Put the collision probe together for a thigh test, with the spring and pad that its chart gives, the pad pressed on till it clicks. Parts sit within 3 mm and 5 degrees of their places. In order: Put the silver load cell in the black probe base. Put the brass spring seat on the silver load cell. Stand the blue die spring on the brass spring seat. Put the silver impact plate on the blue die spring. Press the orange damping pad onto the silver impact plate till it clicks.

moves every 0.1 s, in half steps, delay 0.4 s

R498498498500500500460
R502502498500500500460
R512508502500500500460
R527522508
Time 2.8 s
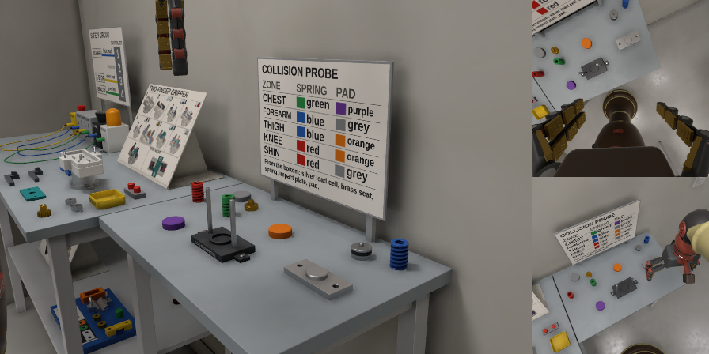C517 R464516438499600499524500403132e372399421

R545536512500502500500
R562552517500504498460
R574560520503504496460
R578566523503504496460
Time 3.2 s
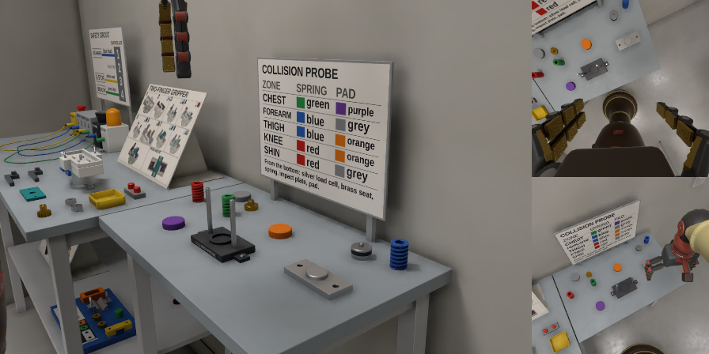C517 R467518439499600499524500403131e376400422

R578566523501504496460
R578566523501504496460
R577564525501504496468
R579566525503504496500
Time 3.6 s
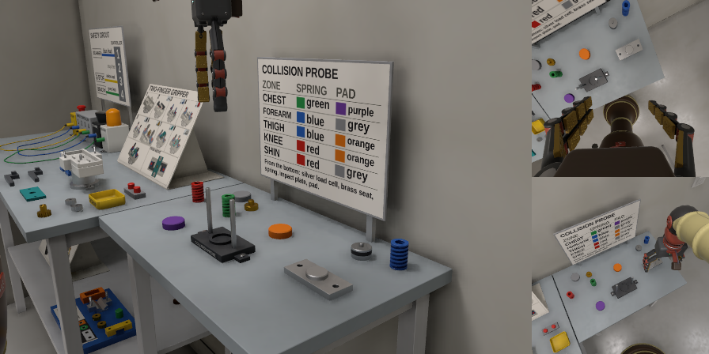C517 R482531444499600500522500402100e393408426

R579566525503504496500
R580566523501504496500
R580566523501504496500
R580566523501504496500
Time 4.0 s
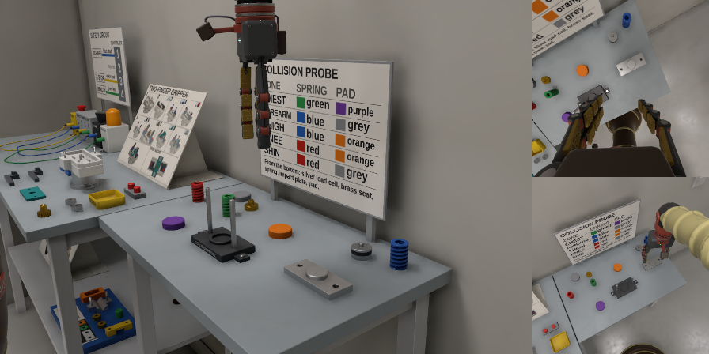C517 R499546449500600500519500402063e411420430

R580566523503504494500
R580564523503504494500
R578566523501506496500
R574566522501504496500
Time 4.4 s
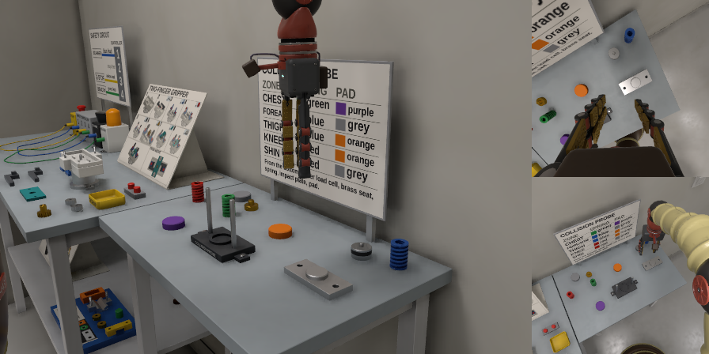C517 R516561455500600500515500401058e427436435

R566568519501504496500
R552562515
R535552509503502494500
R520536505
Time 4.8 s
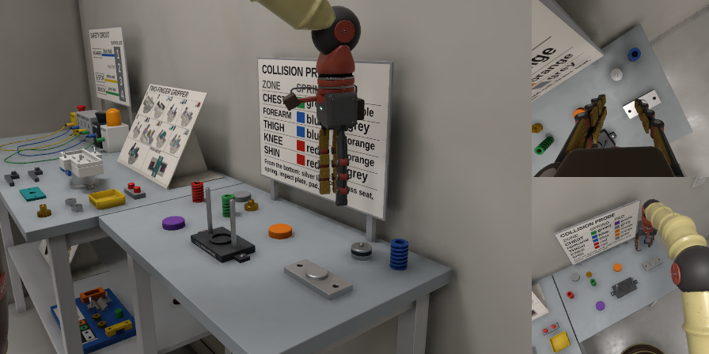C517 R533576460501600500512500401058e441456439

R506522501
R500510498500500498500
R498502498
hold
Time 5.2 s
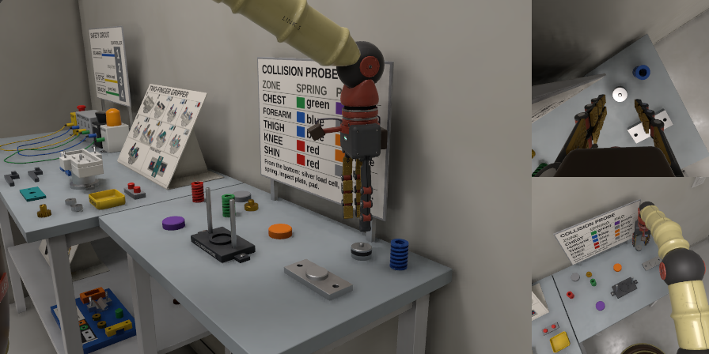C517 R542588462503600500510500401058e447470440

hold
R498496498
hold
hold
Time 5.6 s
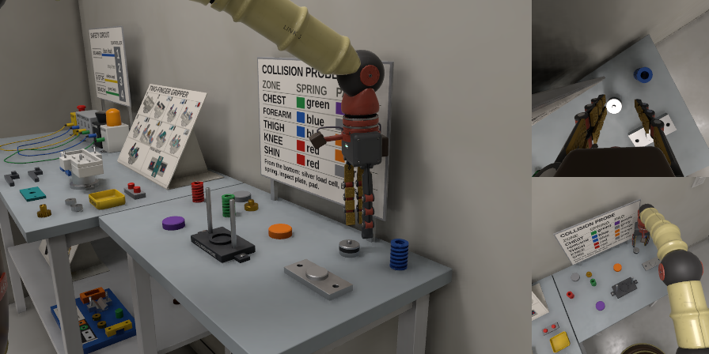C517 R542590463503600500510500401058e447471441

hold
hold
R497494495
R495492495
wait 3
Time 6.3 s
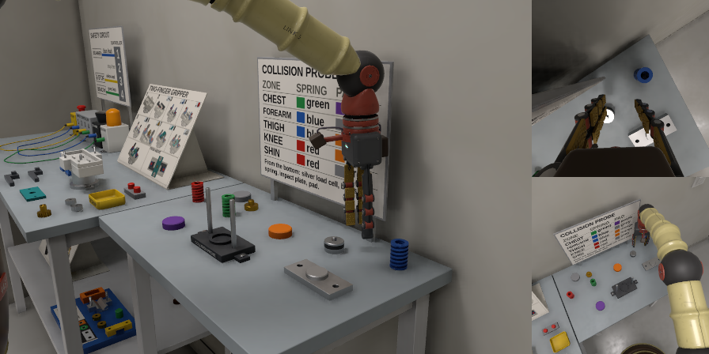C517 R542590462503600500510500401058e447471440

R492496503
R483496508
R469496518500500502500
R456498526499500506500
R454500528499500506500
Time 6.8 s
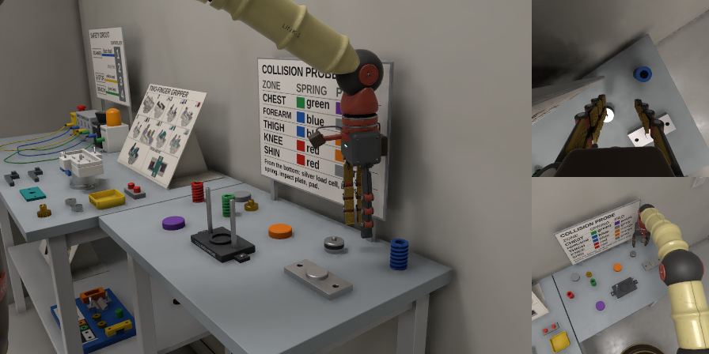C517 R542589462503600500510500401058e447470440

R462498523
R472498514
R483496508
R490498501
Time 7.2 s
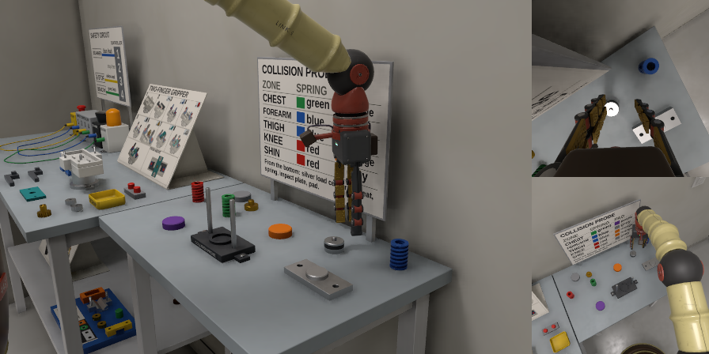C517 R535590467501600500510500401058e444466443

hold
R498496498
hold
hold
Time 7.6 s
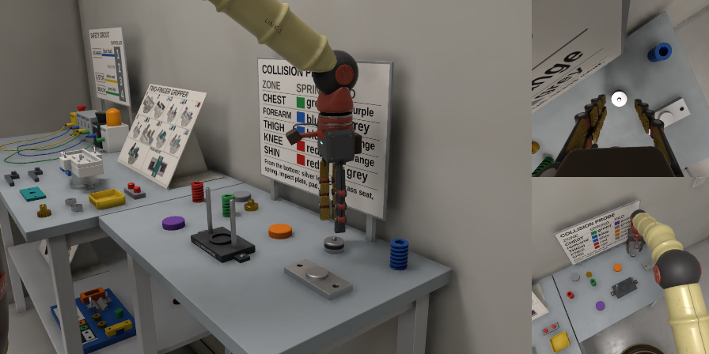C517 R530590470501600500511500401058e443464445

hold
R498508498
R500522498
R500540498
R500548498
R498540498
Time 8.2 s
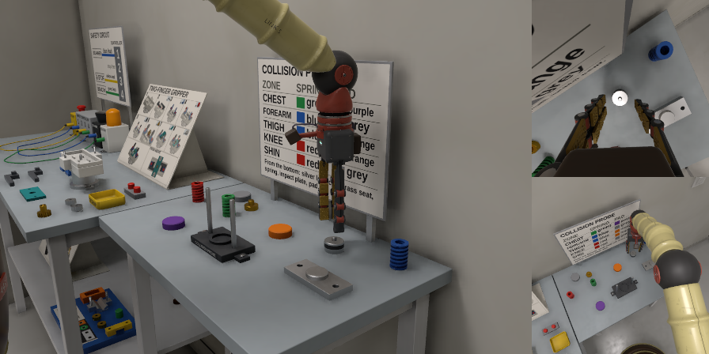C517 R530590470501600500511500401058e443465445

R498524498
R498506498
R496500497
hold
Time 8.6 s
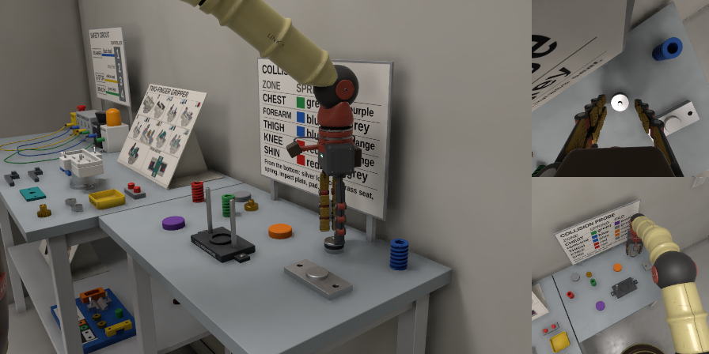C517 R530599470500600500510500401058e445472446

R498496498500500500460
R498496498500500500460
R498496498500500500460
hold
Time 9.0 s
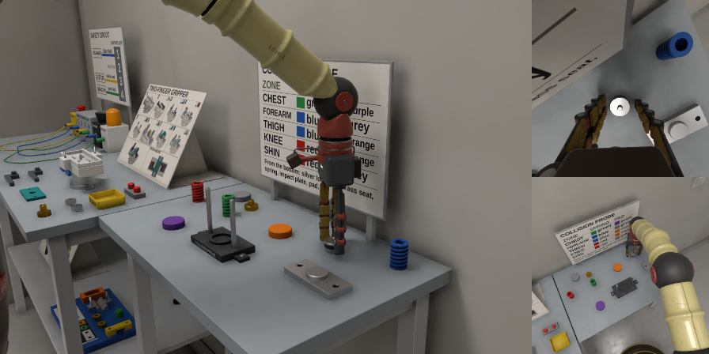C517 R530601470500600500510500401058e445472446

R498496498500500500460
R498496498502500500460
R498496498502500500460
R496498497500500500490
R496498497500500500490
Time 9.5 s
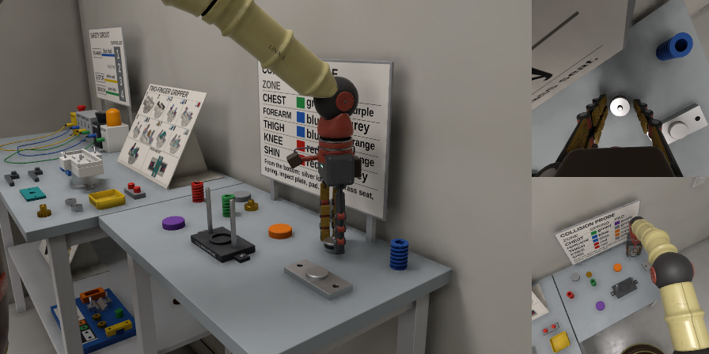C517 R531601471500600500510500401046e445472446

R496498497500500500490
hold
hold
hold
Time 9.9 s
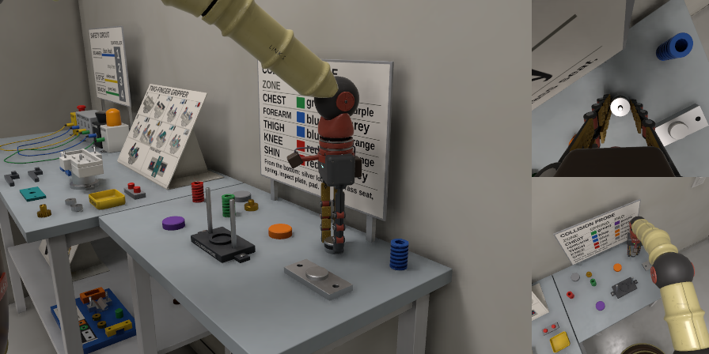C517 R531601471500600500511500401039e445472446

hold
R496486497
R496474497500502500500
R492448499500508500500
R478430501500514500500
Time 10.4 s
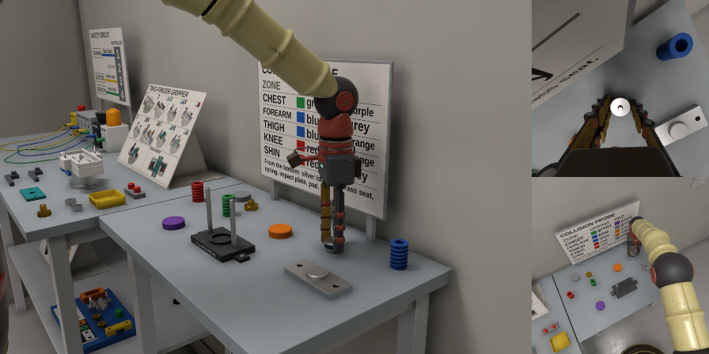C517 R531601471500600500511500401038e445472446

R453418502502518500500
R431420505500522500500
R416428507500524502500
R408440509500524502500
